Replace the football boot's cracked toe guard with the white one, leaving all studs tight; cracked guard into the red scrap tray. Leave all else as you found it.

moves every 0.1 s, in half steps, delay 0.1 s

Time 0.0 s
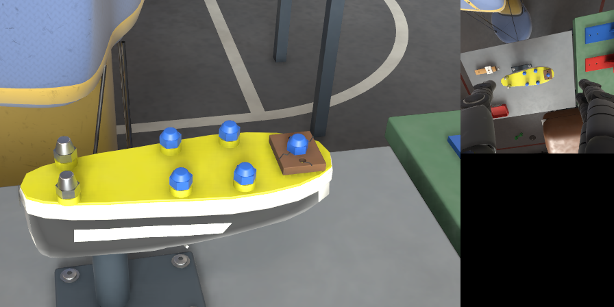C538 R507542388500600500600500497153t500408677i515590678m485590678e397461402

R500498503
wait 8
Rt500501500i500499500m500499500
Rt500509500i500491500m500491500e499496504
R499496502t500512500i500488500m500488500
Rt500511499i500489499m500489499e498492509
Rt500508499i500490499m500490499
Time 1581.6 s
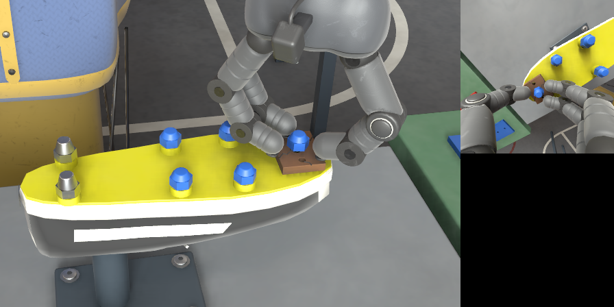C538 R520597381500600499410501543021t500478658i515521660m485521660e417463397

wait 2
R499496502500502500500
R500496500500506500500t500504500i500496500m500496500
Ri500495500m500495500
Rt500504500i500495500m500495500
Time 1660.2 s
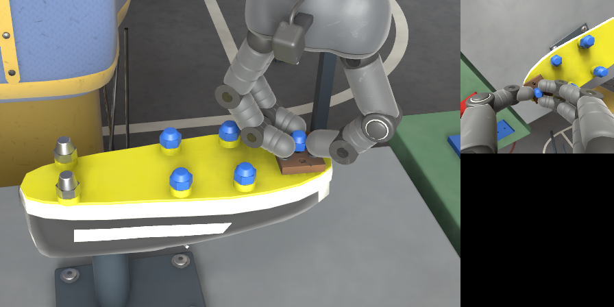C538 R520597381500600500410500543008t500482658i515511660m485512661e417464397

Rt500495500i500505500m500504500
Ri500510500m500510500
Rt500499500i500507500m500510499
Rm500505499
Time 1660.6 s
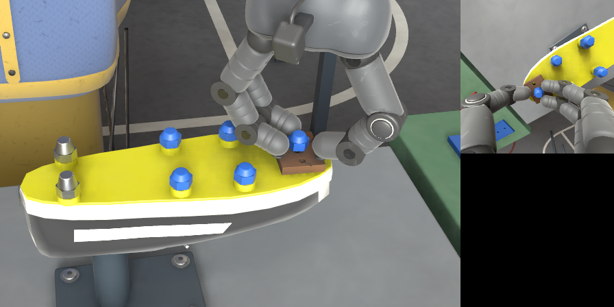C538 R520597380500600500410500543019t500477658i515518660m485519661e417464397

R500498503
Rm500498500
hold
R500500503500504500500
R500500503500506500500t500504501i500495500m500496500
Rm500495500
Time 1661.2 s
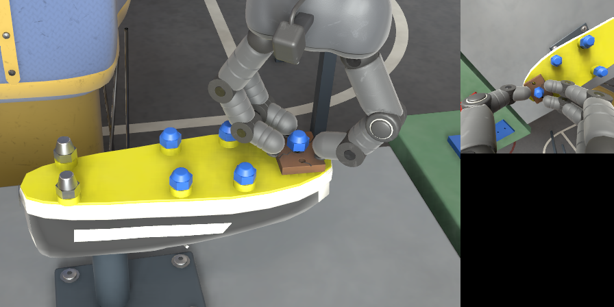C538 R521597381500600500410500544021t500478658i515521660m485521660e417464396

R500498503498502499500t500504500i500495500m500495500
Rt500504500i500495500m500495500
Ri500495500m500495500
Rt500504500i500495500m500495500
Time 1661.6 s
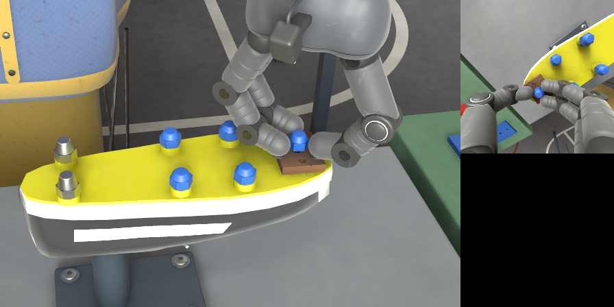C538 R521597381500600499411501546011t500482659i515515660m485515660e416464396

Rt500504500i500495500m500495500
Rt500499500i500500499m500495500
R499498502500498500500t500500499i500499499m500499499
R499498502500496500500t500502498i500497498m500498498
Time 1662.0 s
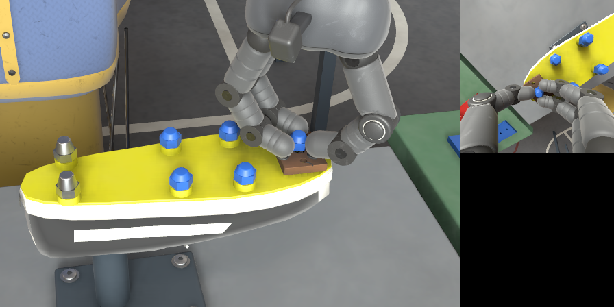C538 R521597381500600500411501545006t500484659i515512660m485511661e416464396

R502498501500496500500t500505497i500496498m500498498
R502498501500496500500t500503498i500498499m500498499
Rt500501500i500499500m500499500
Rt500498501i500501500m500501500
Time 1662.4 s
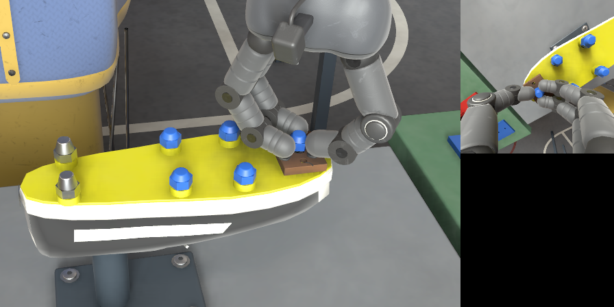C538 R521597381500600500410500543004t500485658i515511660m485511660e416464396

Rt500496500i500503500m500502500
Rt500495500i500504500m500504500
Rt500495500i500505500m500505500
Rt500496500i500508500m500509500
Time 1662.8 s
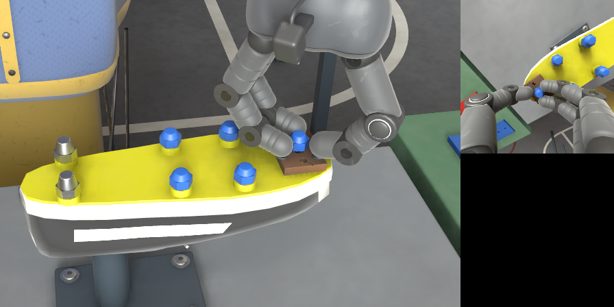C538 R521597381500600500410501543013t500480659i515515660m485515660e417464396

Rt500498500i500506500m500508500
Ri500503500m500504500
hold
hold
R498498503500502500500
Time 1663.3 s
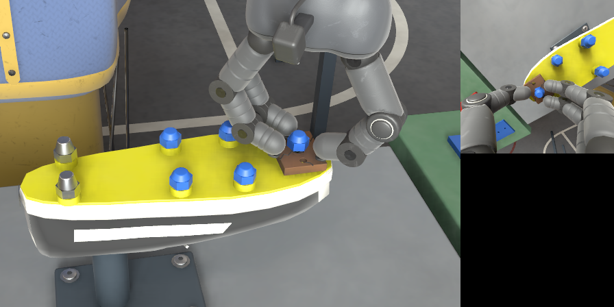C538 R521597381500600500410501543021t500478659i515521660m485521660e417464396

R498498503500506500500t500506500i500495500m500495500
hold
R499498502500502500500t500506500i500495500m500495500
Rt500504500i500494500m500495500
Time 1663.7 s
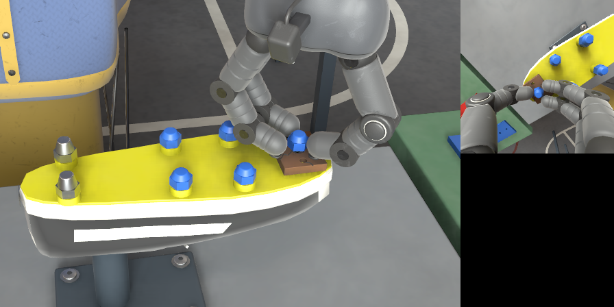C538 R520597381500600500411500545012t500483659i515517660m485517660e416464396

R500498503t500498500i500495500m500495500
Ri500494500m500495500
Ri500494499m500494499
Ri500500499m500494500
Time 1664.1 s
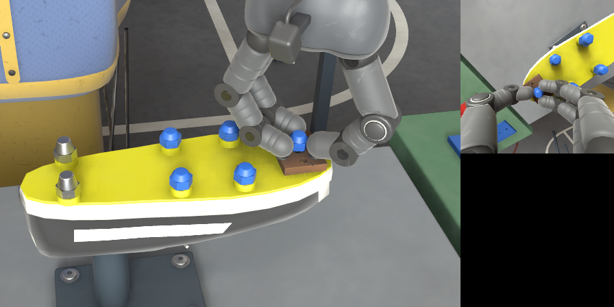C538 R520597381500600500411500545008t500482659i515511661m485512661e416464396

Rt500502499i500499499m500499499
R502498501500496500500t500504498i500498498m500499498
Rt500506497i500496498m500498497
R500498503500496500500t500503499i500497499m500498499
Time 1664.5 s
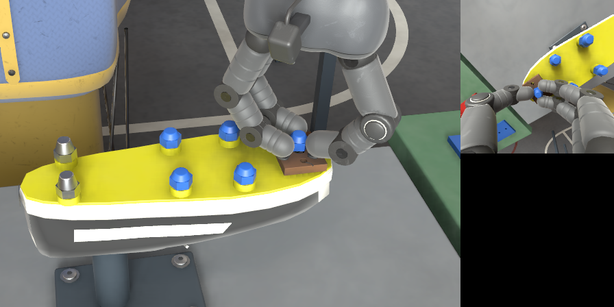C538 R520597381500600500410500544005t500483658i515510660m485511660e416464396

Rt500499500i500499500m500499500
Rt500497501i500501501m500501501
Rt500496500i500503500m500502500
Rt500496500i500504500m500504500
Rt500495500i500505500m500505500
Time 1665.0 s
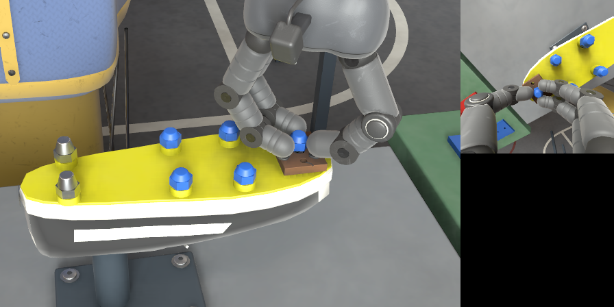C538 R520597381500600500410500543009t500481658i515512660m485512660e416464396

Ri500510500m500509500
Rt500499500i500507500m500507500
hold
Rt500501500m500501500
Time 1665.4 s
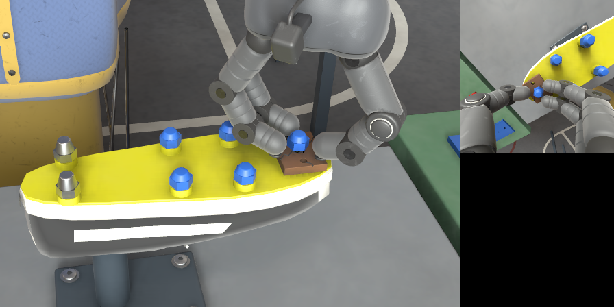C538 R520597381500600500410500543020t500477658i515520660m485519660e416464396

hold
hold
R500496500500502500500
R501496498500506500500t500505500i500496500m500496500
Ri500495500m500495500
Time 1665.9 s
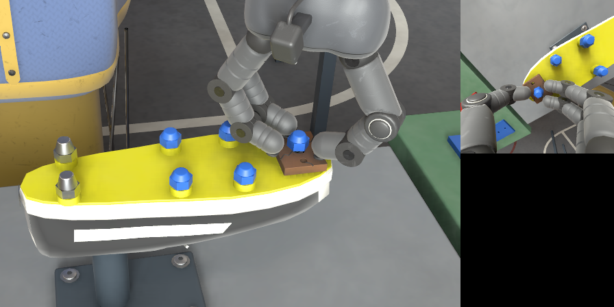C538 R520597381500600500410500544020t500478658i515521660m485520660e416464396

Rt500505500i500495500m500495500
Rt500503500i500495500m500495500
Rt500503500i500495500m500495500
Rt500503500i500495500m500495500
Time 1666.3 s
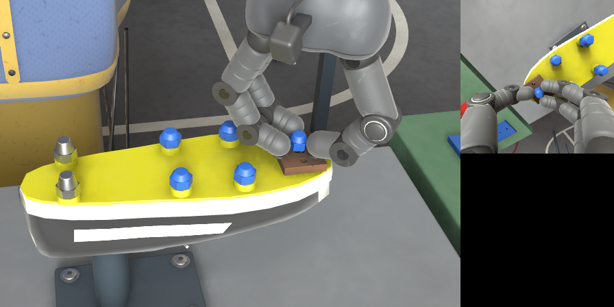C538 R521597380500600500411500545008t500484659i515514660m485514661e416464396

Rt500501500i500495500m500494500
Rt500498500i500495500m500494499
Rt500500499i500499499m500498498
R500500503500498500500t500503498i500499498m500498497
R502500501500496500500t500506498i500498498m500497498
R502498501499494502500t500504498
